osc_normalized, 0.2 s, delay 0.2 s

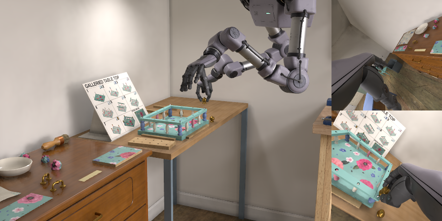R 223 -366 138, 0 -1 -100, 76 -65 0, 18, tips 15 30 125, 22 63 125, 5 63 126, -12 43 55, -28 40 50. L 466 288 316, 12 34 -93, -88 -40 -26, 96, tips 15 12 123, 26 -105 124, 5 -106 125, -16 -106 122, -40 -102 103. Base. Camera 910 1766 604, -21 -95 -23, -98 22 -1

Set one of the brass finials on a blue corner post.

[-0.002, 0.000, -0.031, -0.013, 0.005, -0.001, 0.93, 0.000, 0.000, 0.000, 0.000, 0.000, 0.000, 0.000, -0.007, -0.005, 0.000, 0.000, 0.000, 0.000, 0.000, 0.000, 0.000, 0.000, 0.000, 0.000, 0.000, 0.000, -1.00, 0.000, 0.000, 0.000, 0.000, 0.000, 0.000, 0.000, 0.000, 0.000, 0.000, 0.000, 0.000, 0.000, 0.000, 0.000, 0.000, 0.000, 0.000]
